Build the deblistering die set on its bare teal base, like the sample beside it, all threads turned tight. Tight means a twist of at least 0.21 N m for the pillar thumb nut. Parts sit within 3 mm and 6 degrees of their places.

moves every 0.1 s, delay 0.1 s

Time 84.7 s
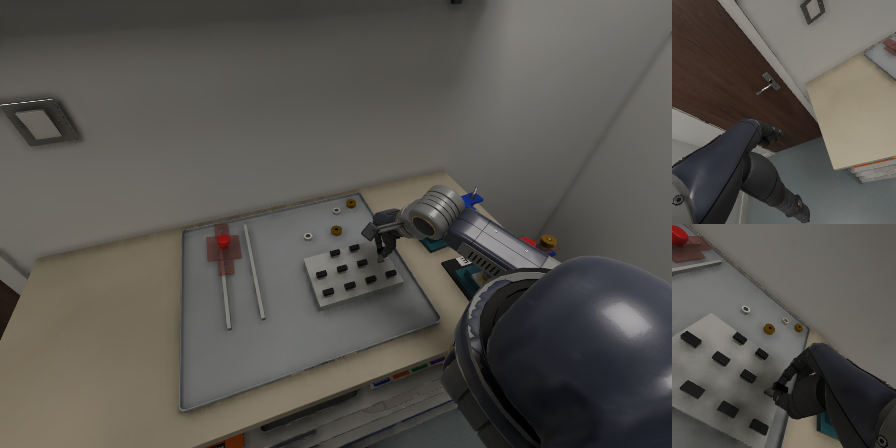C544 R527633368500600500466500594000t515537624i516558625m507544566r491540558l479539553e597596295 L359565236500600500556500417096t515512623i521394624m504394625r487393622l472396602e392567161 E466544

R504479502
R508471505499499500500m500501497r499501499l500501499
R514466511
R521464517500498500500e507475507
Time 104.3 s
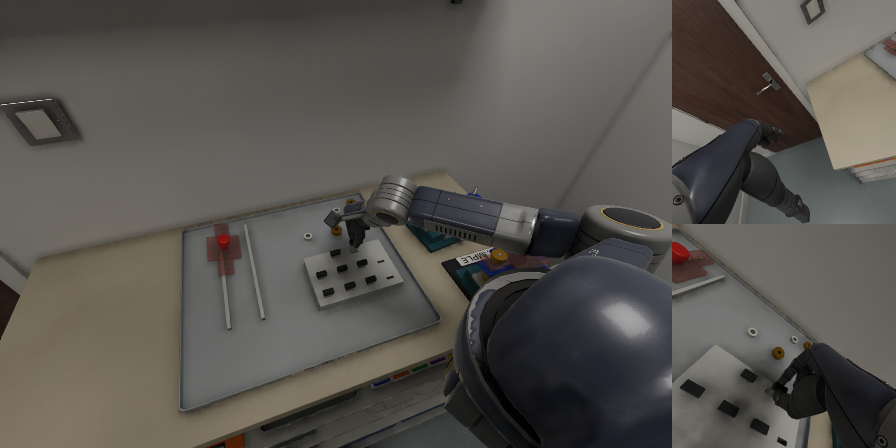C544 R511634376500600500466500594000t515537624i516558625m506543571r490540563l479539556e592576318 L359565235500600500556500417096t515512623i521394624m504394625r487393622l472396602e392567161 E466544

Rm500500497l500500498
Rm500500497r500500497l500501498
R501499500
Rm500500497r500500497l500501498
R501495500
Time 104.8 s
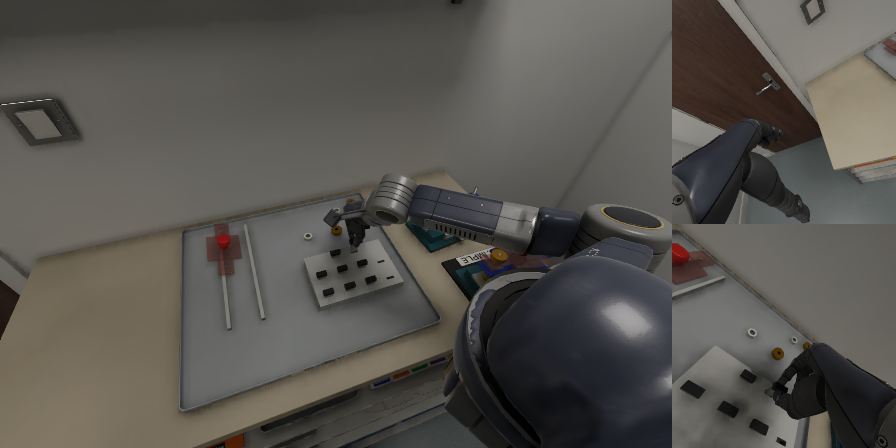C544 R511634376500600500466500594000t515537624i516558625m506544567r491540560l479540554e592576318 L359565235500600500556500417096t515512623i521394624m504394625r487393622l472396602e392567161 E466544

R502487499m500500497r500501498l500501498e501491501
R505476501e504482500
R511466503
R519461506500499500500m500501498r499501499l500501499
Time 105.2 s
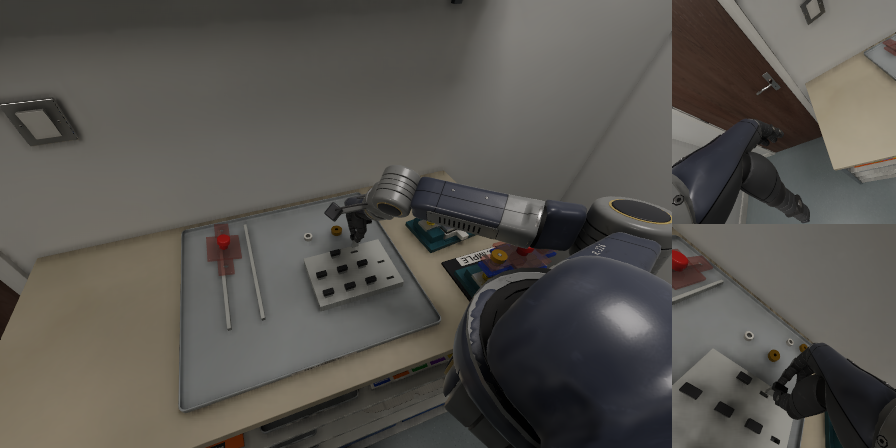C544 R512627376500600500466500594000t515537624i516558625m506544564r491541557l478541552e593569317 L359565235500600500556500417096t515512623i521394624m504394625r487393622l472396602e392567161 E466544

R529461510500498500500
R536465514e515481482
R541471516500499500500t502510497r500502499e514486481
R544477518500498500500e512493482
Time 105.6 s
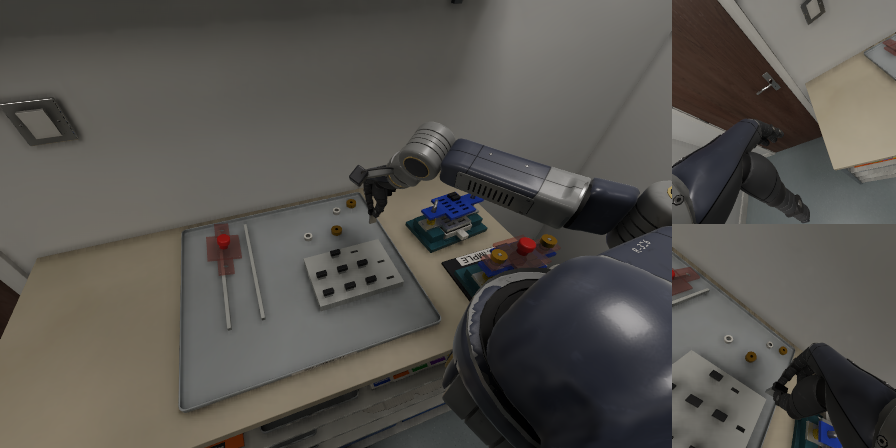C544 R525611382500600500464500593000t515537624i516558625m506545563r490541557l478542551e599561310 L359565235500600500556500417096t515512623i521394624m504394625r487393622l472396602e392567161 E466544

R547482519500498500500e510498484
R548487519500498500500e508502487
R549491518e506505489
R549495519500498500500e504505493
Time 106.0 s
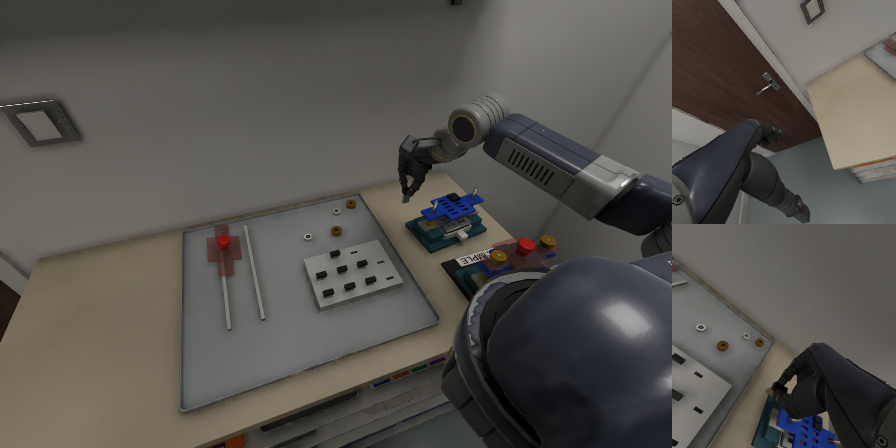C544 R545604390500600500462500592000t515537624i516558625m506545563r490543556l478542551e603562303 L359566236500600500556500417096t515512623i521394624m504394625r487393622l472396602e392567161 E466544

R550499519
R549504519501498500500
R548510518501498499500
R542517516500498499500e496510506
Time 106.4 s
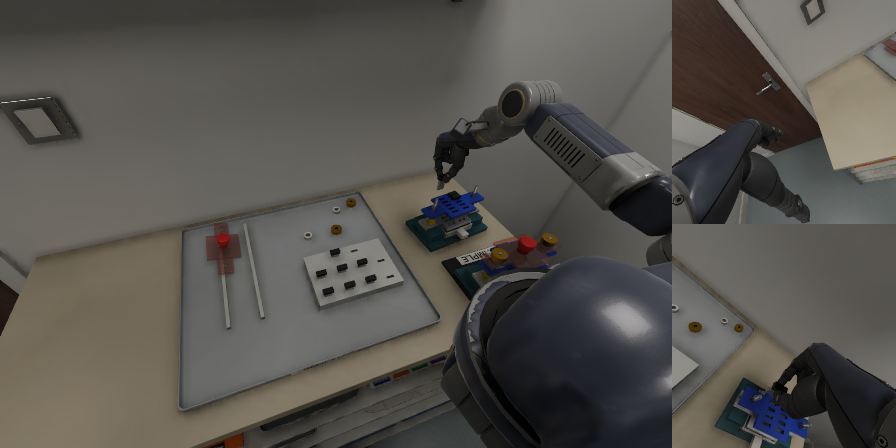C544 R567604399499600500459500591000t515537624i516558625m506545563r490543556l478542551e603566303 L359564236500600500556500417096t515512623i521394624m504394625r487393622l472396602e392566161 E466544

R533524512e496511505
R521526507e496514505
R509522503e497513503
R502513500e499507500
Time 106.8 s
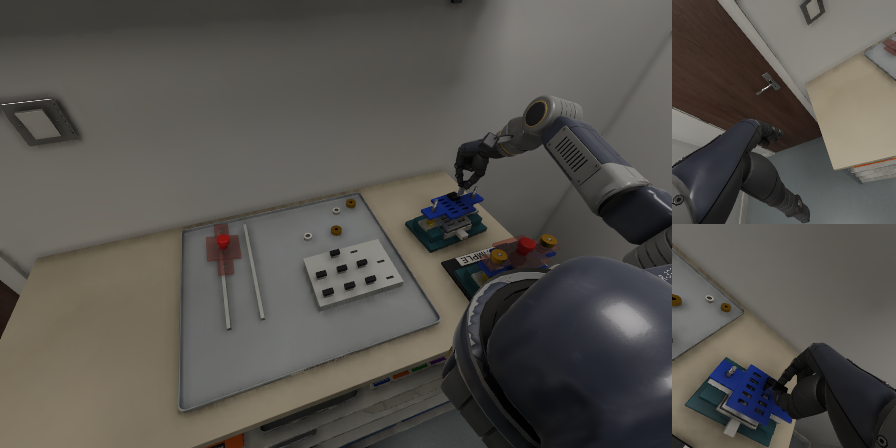C544 R579615403500600499458500591000t515537624i516558625m506545563r490543556l478542551e601572305 L359565236500600500556500417096t515512623i521394624m504394625r487393622l472396602e392567161 E466544

R500506499e500502499
hold
hold
hold
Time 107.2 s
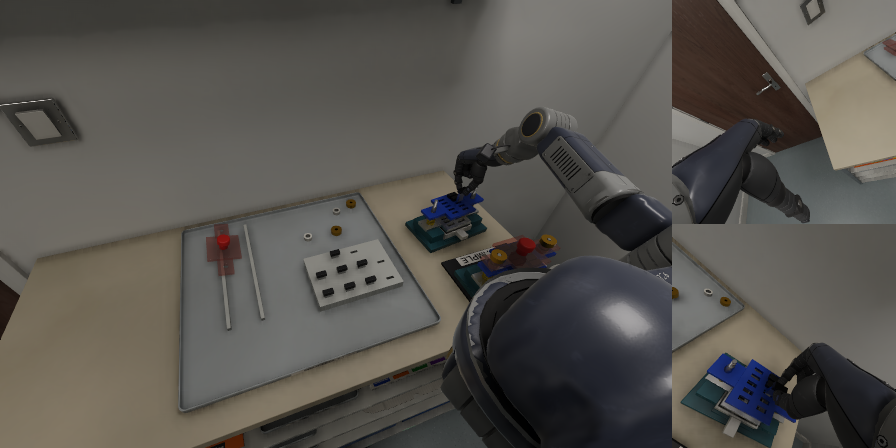C544 R579618404500600500458500591000t515537624i516558625m506545563r490543556l478542551e601573305 L359565236500600500556500417096t515512623i521394624m504394625r487393622l472396602e392567161 E466544

hold
R501500498501500500500
R501500498502501501500
R501500498
R501500498501501501500
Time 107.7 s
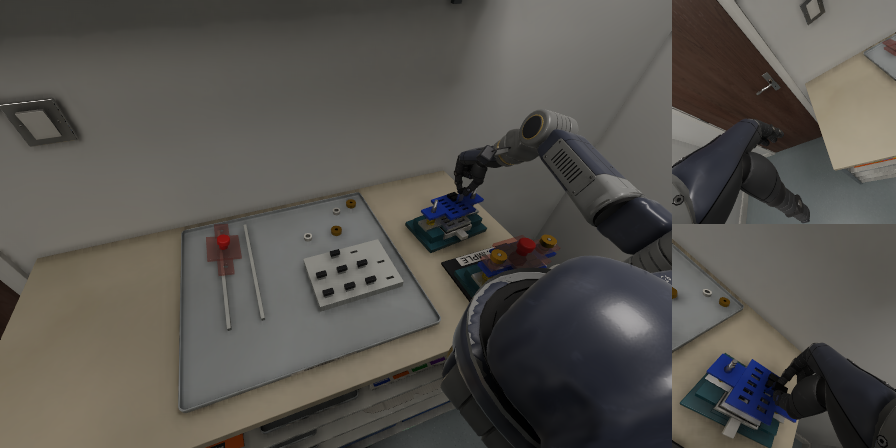C544 R579618404499600501459498591000t515537624i516558625m506545563r490543556l478542551e601573304 L359565236500600500556500417096t515512623i521394624m504394625r487393622l472396602e392567161 E466544

R500500499501501500500
R500502499501501500500
R500504498
R501505498
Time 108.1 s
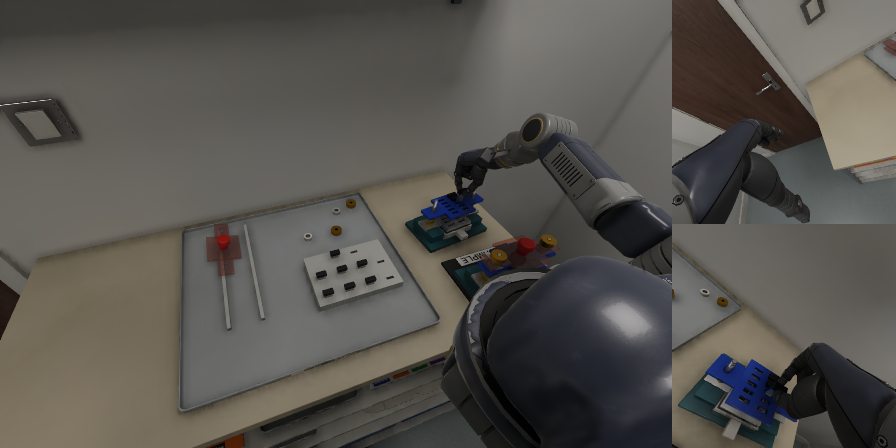C544 R579619403499600502460497592000t515537624i516558625m506545563r490543556l478542551e602574303 L359565236500600500556500417096t515512623i521394624m504394625r487393622l472396602e392567161 E466544

R500504499
R500505499
R500505499
R501505499
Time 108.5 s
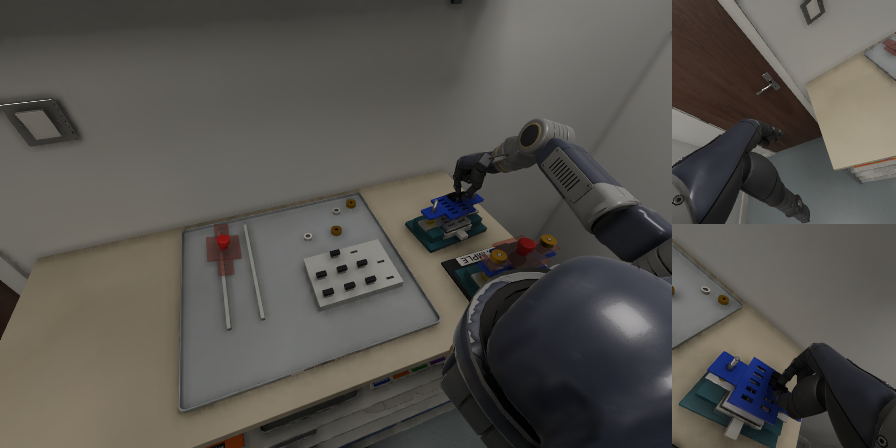C544 R579622403499600502460497592000t515537624i516558625m506545563r490543556l478542551e601576303 L359565236500600500556500417096t515512623i521394624m504394625r487393622l472396602e392567161 E466544

R501504499
R500503499
hold
R500500499
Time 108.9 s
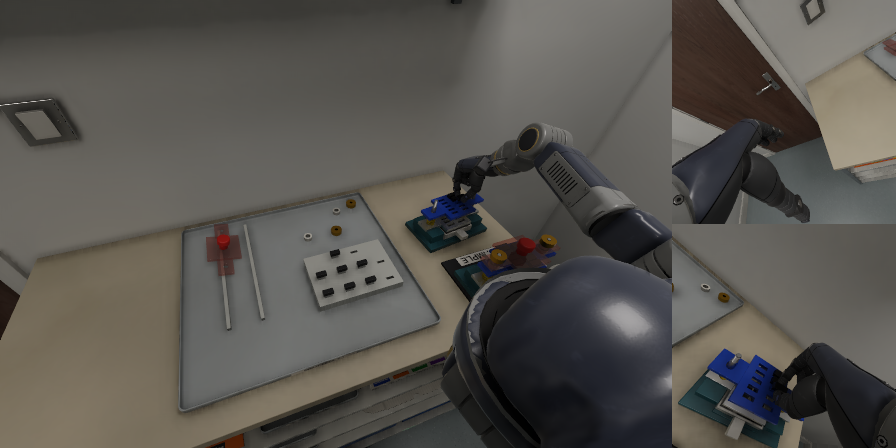C544 R579623403499600502460497592000t515537624i516558625m506545563r490543556l478542551e601577303 L359565236500600500556500417096t515512623i521394624m504394625r487393622l472396602e392567161 E466544

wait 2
Rt501505499i501495499
Rt500501500i500499500
Rt500499500i500502500
R500498499t500501500i500500499
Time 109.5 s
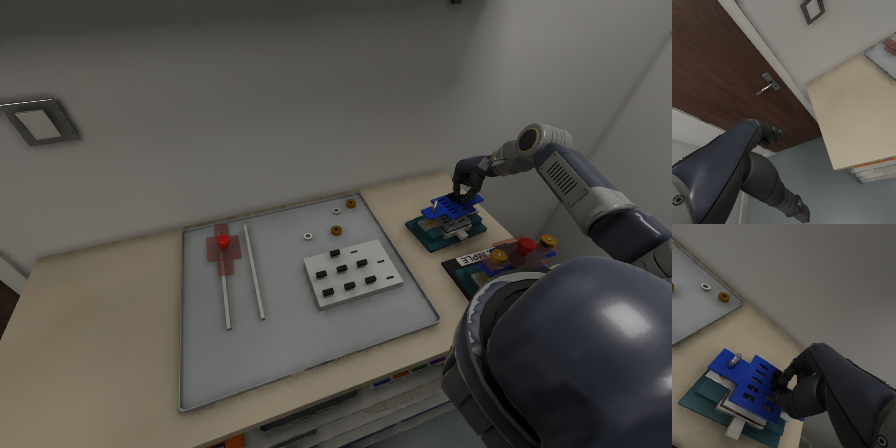C544 R579623403499600503460497592002t515535624i516559625m506545563r490543556l478542551e601577303 L359565236500600500556500417096t515512623i521394624m504394625r487393622l472396602e392567161 E466544

R500491499t500499500i500501500
R498483498t500498500i499502500
R489476492t500495499i499505500e505486496
R479473486500501500500i499503500m500500501r500500501l500500501e507482492
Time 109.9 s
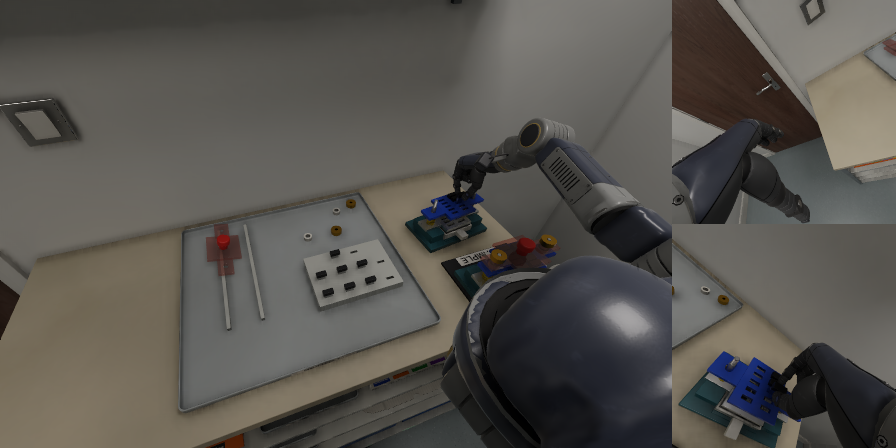C544 R578619403499600503460497592004t515534624i516561625m506545563r490543556l478542551e602573302 L359565236500600500556500417096t515512623i521394624m504394625r487393622l472396602e392567161 E466544

R469478479500502500500t500496500i500503500m500499505r500498504l500498503e507485490
R461485475i500501500m500499504r500499503l501497504e506490489
R457492473499501500500t500498501m500499508r500498506l500498504e504490493
R457497473499501500500r500499505l500500502e503491495
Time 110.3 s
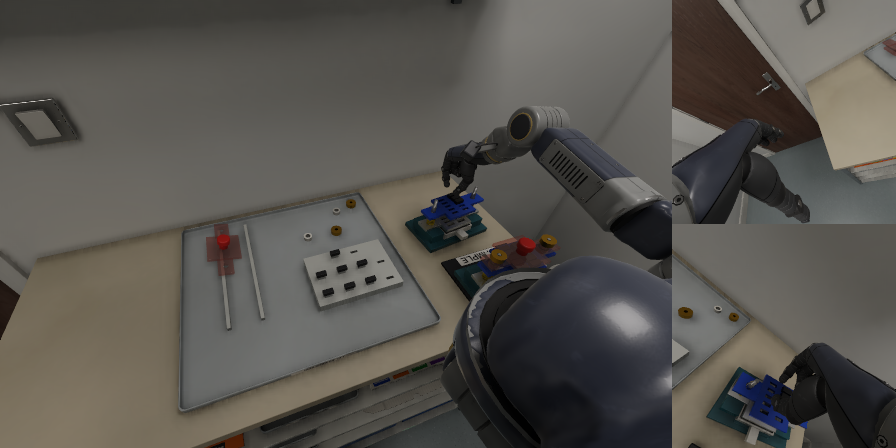C544 R564610394499600503462497592010t515530624i516564625m506544567r490541559l478540554e605568298 L359565236500600500556500417096t515512623i521394624m504394625r487393622l472396602e392567161 E466544

R457501473499502500500r500500504l500500502e502494497
R457503473i499500500m500500502r500500503e500496501
R457506472m500500502l500500502e498496505
R457510473499501500500m500500502r500500502l500500502e496499510
